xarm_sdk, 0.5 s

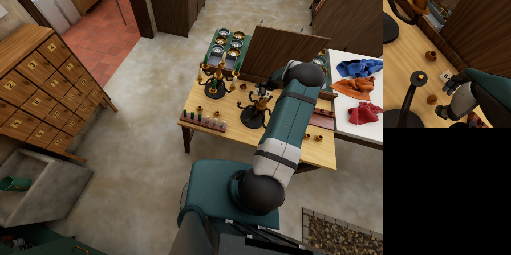R 689 -164 78, -23 -4 -97, 97 -13 -22, 36, tips 15 22 124, 24 72 125, 7 73 125. Base. Camera 1 183 886, 43 8 -90, 17 -98 0
arm.set_servo_cartesian([688.9, -163.8, 78.3, -167.0, 4.0, 83.5])
arm.set_gripper_position(318)
arm.move_thumb(15.0, 21.6, 124.0)
arm.move_index(23.7, 72.5, 125.4)
arm.move_middle(6.7, 72.6, 125.3)
base.move(0.0, 0.0, 0.0)

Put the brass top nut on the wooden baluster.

arm.set_servo_cartesian([689.2, -163.4, 59.0, -166.2, 3.9, 83.7])
arm.set_gripper_position(315)
arm.move_thumb(15.1, 21.4, 124.0)
arm.move_index(23.6, 72.5, 125.4)
